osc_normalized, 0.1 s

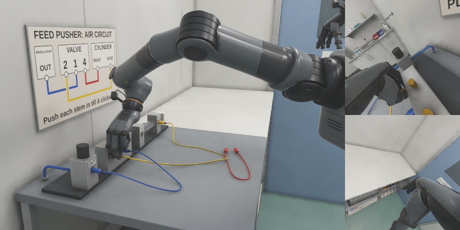R 532 -153 380, 0 0 -100, 100 0 0, 96, tips 17 -13 122, 29 106 123, 6 107 125, -18 107 121. L 263 693 73, 2 6 -100, 89 -46 -1, 6, tips 15 -36 123, 25 -59 124, 6 -58 125, -14 -43 56. Base. Camera -624 646 430, 96 -13 -26, -14 -99 0

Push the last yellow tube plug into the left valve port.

[0.000, 0.000, 0.000, 0.000, 0.000, 0.000, -1.00, 0.000, 0.000, 0.000, 0.000, 0.000, 0.000, 0.000, 0.000, 0.000, 0.000, 0.000, 0.000, -0.012, -0.019, -0.007, 0.000, 0.000, 0.000, 1.00, 0.000, 0.000, 0.000, 0.000, 0.000, 0.000, 0.000, 0.000, 0.000, 0.000, 0.000, 0.000, 0.001, 0.000, -0.002]
